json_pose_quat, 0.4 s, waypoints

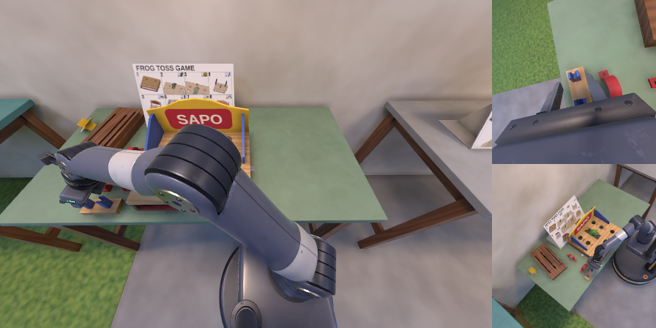R 239 657 95, -2 62 -78, 100 3 0, 47. Base. Head 0 53. Camera 14 155 561, 60 0 -80, 0 -100 0
{"arm": {"position": [0.239, 0.657, 0.095], "rotation": [0.237, -0.658, -0.677, -0.230], "gripper": 0.047}, "base": [0.000, 0.000, 0.000], "head": [0.000, 0.926]}

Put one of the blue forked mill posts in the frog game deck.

{"arm": {"position": [0.239, 0.687, 0.051], "rotation": [0.233, -0.662, -0.675, -0.228]}}
